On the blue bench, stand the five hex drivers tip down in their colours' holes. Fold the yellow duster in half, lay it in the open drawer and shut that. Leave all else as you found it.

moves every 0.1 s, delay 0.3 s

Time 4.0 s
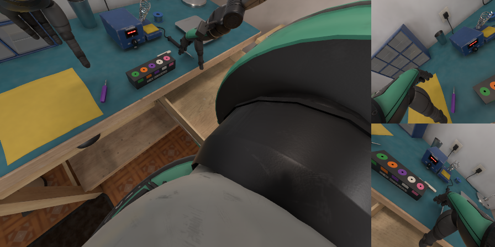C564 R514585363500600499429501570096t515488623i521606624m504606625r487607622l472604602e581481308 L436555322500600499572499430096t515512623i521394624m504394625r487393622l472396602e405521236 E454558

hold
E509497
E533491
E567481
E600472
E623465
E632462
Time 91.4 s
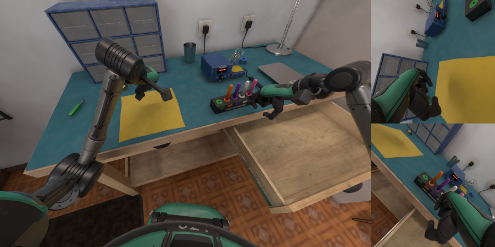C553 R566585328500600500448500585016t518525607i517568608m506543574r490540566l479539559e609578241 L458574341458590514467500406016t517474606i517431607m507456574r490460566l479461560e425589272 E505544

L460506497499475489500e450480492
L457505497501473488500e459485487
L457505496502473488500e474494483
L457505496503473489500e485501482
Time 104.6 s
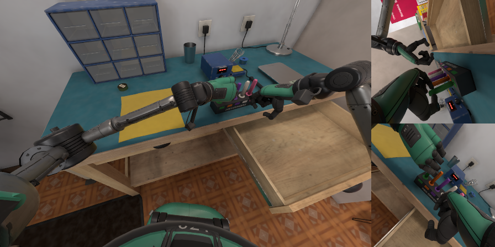C553 R566585328500600500448500585016t518525607i517568608m506543574r490540566l479539559e609578241 L534574348521536591403500522007t518470607i518440607m507456569r490459560l479460555e422573287 E505544

Lm500500504r500501503
Lr500500502l500500502
Lr500500502l500500502
Lr500500502
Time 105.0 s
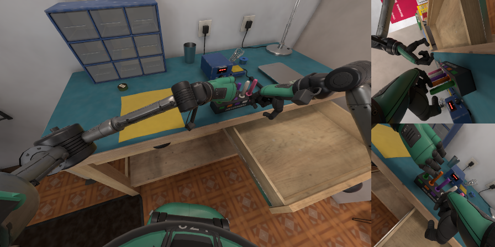C553 R566585328500600500448500585016t518525607i517568608m506543574r490540566l479539559e609578241 L534574348521536591403500522013t518473607i517434607m507456572r490460563l478461557e422573287 E505544

hold
Lm499500501
R499498500 L500498500
R496491505500501500500 L500490499
R491481511500503500500 L499481499499500500500
R486471518500506500500 L496475500498498501500
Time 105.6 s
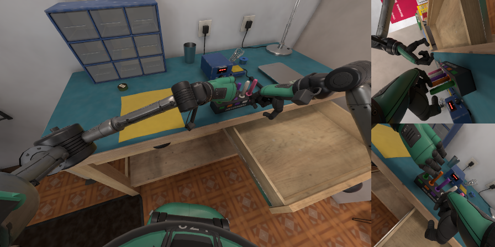C553 R566585328500600500448500585016t518525607i517568608m506543574r490540566l479539559e609578241 L534574348521536591403500522013t518473607i517433607m506456574r490460566l478461559e422573287 E505544

R481464524500507501500 L491475501495494501500
R475464533501510501500 L482482501490487501500
R470469539501512500500 L474491502485481501500e503493505
R465477545501514500500 L469497503483478500500
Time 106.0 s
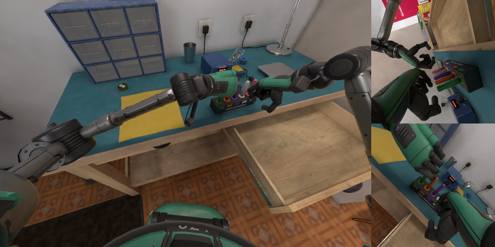C553 R562576333500600500453500588016t518525607i517568608m506543574r490540566l479539559e605575254 L533566348519538591402500520013t518473607i517433607m506456574r490460566l478461559e423569291 E505544

R462485548501515500500 L467498504482477499500
R463490547501515500500 L466499504482477498500
R466491544501514500500 L466498504482477496500
R470493538502512500500 L467499504482477495500
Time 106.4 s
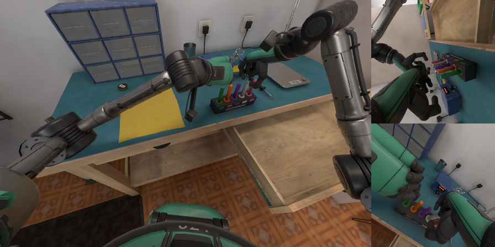C553 R547564353500600500473500596016t518525607i517568608m506543574r490540566l479539559e592567275 L519564349492560580401501489013t518473607i517433607m506456574r490460566l478461559e424567292 E505544

R475494532502510500500 L466499505483477494500
R481496525501508500500 L465499505484477492500
R486497518501506500500 L464499505484477490500
R492499510 L465499505485477489500
